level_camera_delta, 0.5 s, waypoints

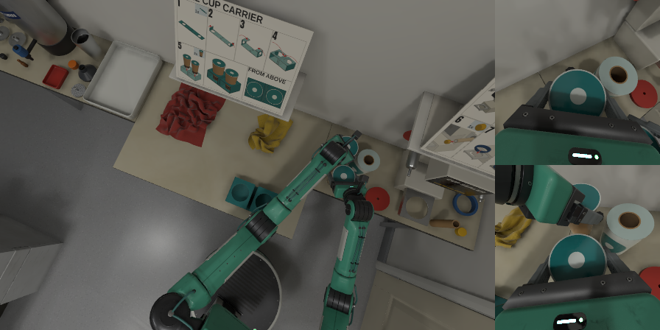R 397 1049 157, 2 71 70, 100 0 -2, 93. L 424 1044 275, 56 77 31, 48 1 -88, 93. Base. Camera 1973, 0 98 19, 100 0 0

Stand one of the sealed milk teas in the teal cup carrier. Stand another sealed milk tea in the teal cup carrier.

R520427426500500500497 L476394485500500500497 B500500500
